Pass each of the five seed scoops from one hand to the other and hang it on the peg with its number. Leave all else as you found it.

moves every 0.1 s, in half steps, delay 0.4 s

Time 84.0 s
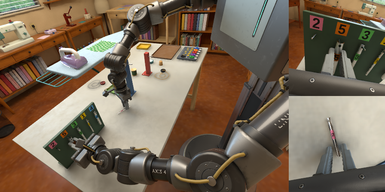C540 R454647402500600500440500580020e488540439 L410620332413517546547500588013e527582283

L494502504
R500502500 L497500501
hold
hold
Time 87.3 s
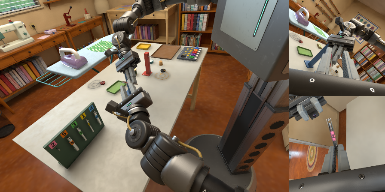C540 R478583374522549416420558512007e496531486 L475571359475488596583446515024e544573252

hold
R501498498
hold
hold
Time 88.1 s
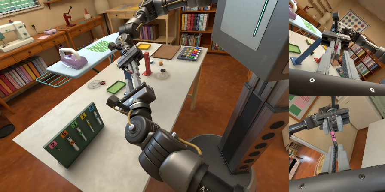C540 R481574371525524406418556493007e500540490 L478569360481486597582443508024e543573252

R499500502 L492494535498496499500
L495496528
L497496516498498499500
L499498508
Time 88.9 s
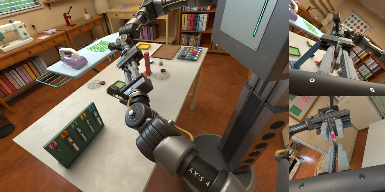C540 R481574371525523406418557492007e500540490 L476567370478488597581443512020e539575258

hold
hold
hold
hold
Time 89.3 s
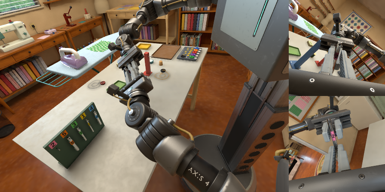C540 R481574371525523406418557492007e500540490 L476567370478488597581443512007e539575258

R500500500500500500517
hold
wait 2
R499498508 L498502493
R497494522 L493510477
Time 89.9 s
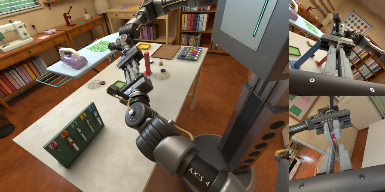C540 R481574371525523406418557492024e500540490 L476567370478488597581443512007e539575258

R495490539 L484522459497496501500
R495486553 L474534447497490503500
R500482570 L458544437493482508500
R506478582 L444554430488476511500
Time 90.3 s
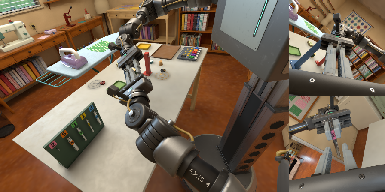C540 R481574373525523406418557492024e500539491 L476568368478488597581443512007e539575257

R515478587500498500536 L436562427485472512500
R523478588 L432564426483468513500
R524480580 L430564427483468513500
R520482570 L425564428481470513500
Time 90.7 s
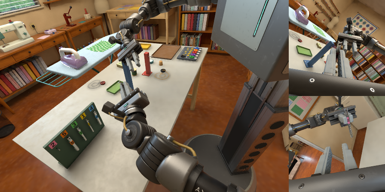C540 R481571384525524406418557493024e504537498 L469575357470491595582447521007e543574253

R514488553 L426566432482470511500
R507492541 L423564436480470510500
R504494525 L418566436478470509500
R502496511 L417564440478472509500
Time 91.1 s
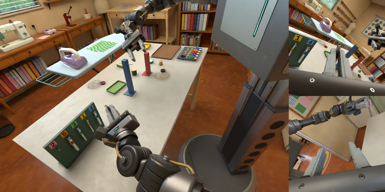C540 R485566402525524406418556492059e515532511 L454589341450498587579459545007e546575252

L415564446478472509500
L411562451477472507500
L414556460475470506500
L420546475475470506500
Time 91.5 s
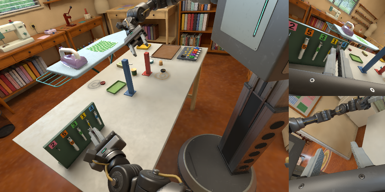C540 R486564410525524406418556492060e521530517 L436604326432507573569475568007e542577257

R500500500 L436534491477474505500
L451520502482482502500
L469508504489488501500
L486504504496494501500
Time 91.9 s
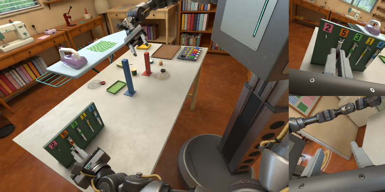C540 R486564409525524406418557492060e521530517 L418616317418514556555492583007e533579268

hold
hold
hold
L489500509
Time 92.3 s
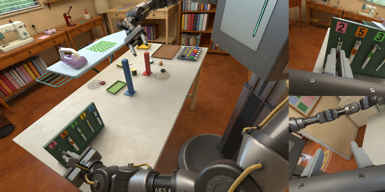C540 R486564410525523406418557492060e521530517 L411619317413517546547500588007e529579275

L476504515
L473504516
L479504512
L485502507
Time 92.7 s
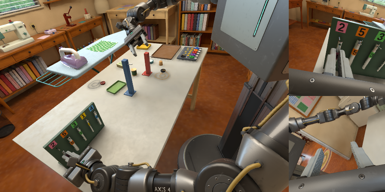C540 R486564409525524406418557492060e521530517 L411619317413517546547500588007e529579275

L487500506
L487502508
L487502508
L489502507
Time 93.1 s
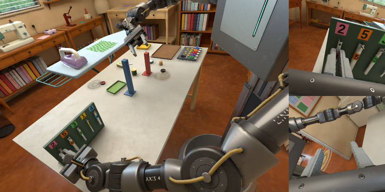C540 R486565410525523406418557492060e521530517 L406620320413517546547500588007e524578282

L490502505
hold
hold
hold
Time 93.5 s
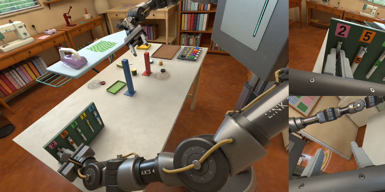C540 R486564409525524406418557492060e521530517 L403620322413517546547500588007e521577287

L500500500500500500517
hold
hold
hold
hold
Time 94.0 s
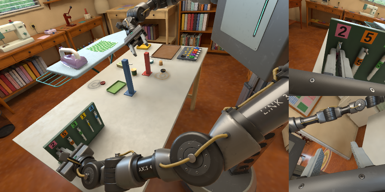C540 R486564409525524406418557492060e521530517 L402621322413517546547500588007e519576290

hold
L503500499
L519496487
L541490474500502500500
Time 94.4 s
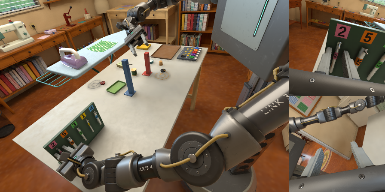C540 R486564410525523406418557492060e521530517 L402620322413517546547500588024e519576290

L563482458500514500500
L571472446500528500500
L554460434500534500500
L531456433500536500536
